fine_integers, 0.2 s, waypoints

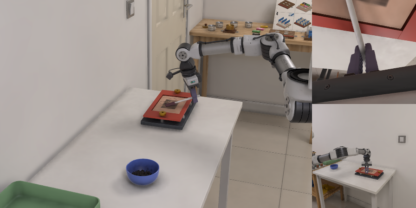R 686 -356 70, -21 -11 -97, 46 -89 0, 7. Base. Camera 276 1358 825, 30 -86 -41, -95 -33 0
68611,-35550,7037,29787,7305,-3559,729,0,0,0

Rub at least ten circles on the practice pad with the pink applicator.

69997,-37207,7047,29720,7277,-3654,0,-15,-4,0
